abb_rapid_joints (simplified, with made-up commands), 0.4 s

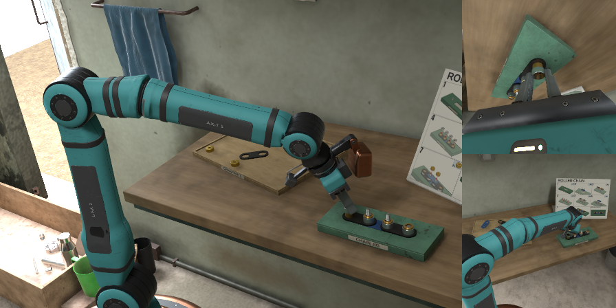R joints 53 -4 110 12 52 -29, 468 -478 920, 36 -20 -91, 49 87 0, 24. Camera -495 -1451 1809, 49 74 -46, 78 -61 -14
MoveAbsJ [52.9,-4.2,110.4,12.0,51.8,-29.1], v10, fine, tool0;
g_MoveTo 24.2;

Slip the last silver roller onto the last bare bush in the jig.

MoveAbsJ [52.9,-3.9,111.6,12.2,50.5,-29.5], v40, fine, tool0;
g_MoveTo 0.2;
